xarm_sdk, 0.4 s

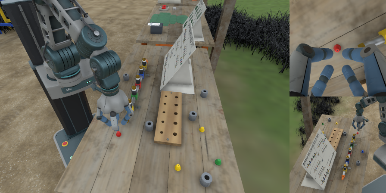R 524 63 83, 0 0 -100, 51 86 0, 33, tips 0 -26 157, 26 0 157, 0 26 157, -26 0 158. Base. Camera 943 -108 588, -61 46 -65, 61 79 -2
arm.set_servo_cartesian([524.4, 63.1, 82.8, -179.9, 0.1, 149.3])
arm.set_gripper_position(174)
arm.move_thumb(0.0, -26.0, 157.2)
arm.move_index(25.6, 0.0, 157.5)
arm.move_middle(0.0, 25.9, 157.1)
arm.move_ring(-25.7, 0.0, 157.6)
base.move(0.0, 0.0, 0.0)

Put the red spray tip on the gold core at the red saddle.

arm.set_servo_cartesian([524.5, 63.1, 56.4, -179.9, 0.1, 149.3])
arm.set_gripper_position(111)
arm.move_thumb(0.0, -21.4, 156.2)
arm.move_index(19.1, 0.0, 155.5)
arm.move_middle(0.0, 19.9, 155.6)
arm.move_ring(-19.1, 0.0, 155.6)
